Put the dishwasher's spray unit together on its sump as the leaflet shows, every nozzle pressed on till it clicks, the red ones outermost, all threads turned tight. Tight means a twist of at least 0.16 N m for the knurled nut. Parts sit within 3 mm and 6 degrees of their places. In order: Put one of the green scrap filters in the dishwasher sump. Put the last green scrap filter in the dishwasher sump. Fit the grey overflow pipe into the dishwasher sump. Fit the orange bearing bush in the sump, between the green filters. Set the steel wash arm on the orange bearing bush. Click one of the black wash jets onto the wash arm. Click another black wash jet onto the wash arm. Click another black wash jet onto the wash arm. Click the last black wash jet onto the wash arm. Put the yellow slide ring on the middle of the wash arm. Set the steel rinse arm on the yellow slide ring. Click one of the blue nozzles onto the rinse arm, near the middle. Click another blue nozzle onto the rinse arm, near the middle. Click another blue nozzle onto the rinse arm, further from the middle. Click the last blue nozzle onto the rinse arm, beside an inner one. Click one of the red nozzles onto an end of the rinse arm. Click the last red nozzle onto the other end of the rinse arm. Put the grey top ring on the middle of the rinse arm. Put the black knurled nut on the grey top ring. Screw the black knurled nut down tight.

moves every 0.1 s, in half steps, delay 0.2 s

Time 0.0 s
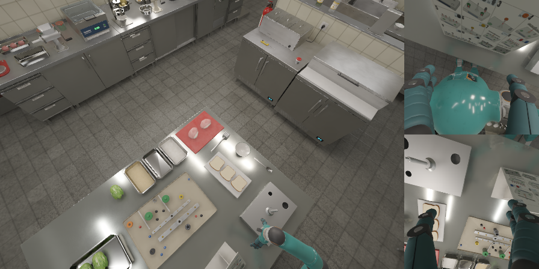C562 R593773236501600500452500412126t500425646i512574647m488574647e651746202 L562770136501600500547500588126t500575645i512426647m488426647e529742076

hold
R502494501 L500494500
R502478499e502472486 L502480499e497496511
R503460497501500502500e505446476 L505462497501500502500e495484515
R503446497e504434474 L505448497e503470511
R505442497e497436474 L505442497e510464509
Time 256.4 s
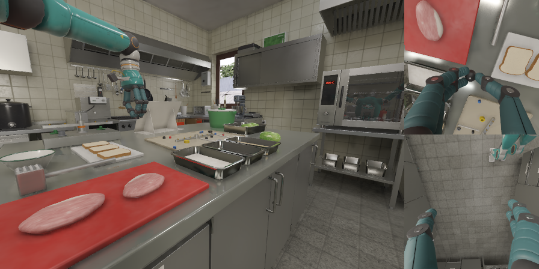C510 R630446196499600499429500570126t500425646i512574647m488574647e574413155 L438508400505600497415506552010t500514646i512488647m488486646e416454330

B461524500
B454528500
B449532500
B446534499
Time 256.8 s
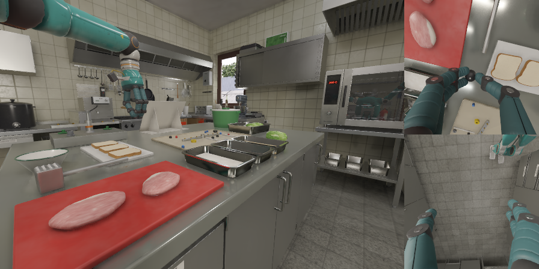C510 R626442198499600499429500570126t500425646i512574647m488574647e570408156 L434503401505600497415506552010t500514646i512488647m488486646e412449331

B444535499
B444535500
B446534500
B450532500
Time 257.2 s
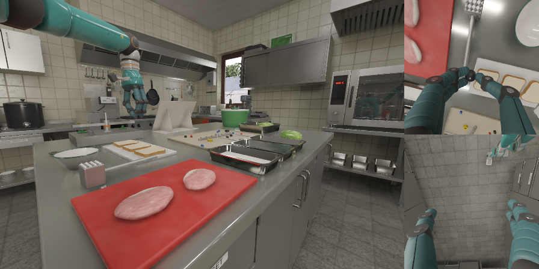C510 R625446194499600499429500571126t500425646i512574647m488574647e569413153 L434508399505600497415506552010t500514646i512488647m488486646e412453329

B455529500
B461524500
B469519499
B478514499
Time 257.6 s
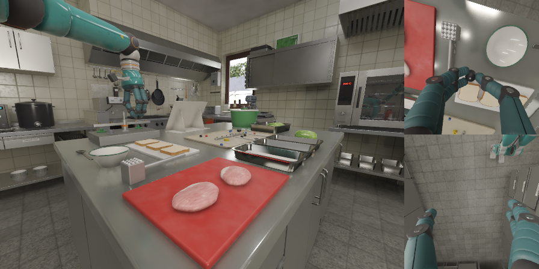C510 R629447196499600499429500570126t500425646i512574647m488574647e573414154 L436509399505600497414506551010t500514646i512488647m488486646e415455328

B487508500
L506502502500500502500
B500501500
B501503499
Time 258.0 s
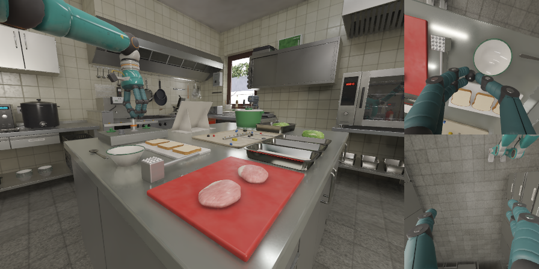C510 R629447193500600499429500571126t500425646i512574647m488574647e573414152 L438509398505600497415506552010t500514646i512488647m488486646e417455328

B500506499
B499508499
B498510499
B499512499
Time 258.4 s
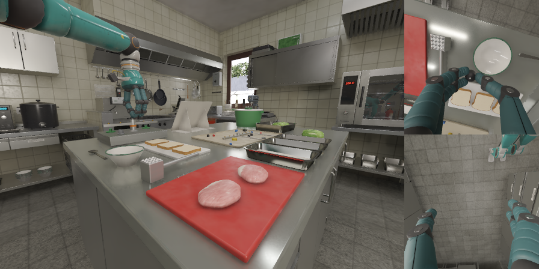C510 R629452198499600499430500571126t500425646i512574647m488574647e572418157 L439513403504600497415505553010t500514646i512488647m488486646e416459333

B499513499
B499515498
B499517497
B499519497
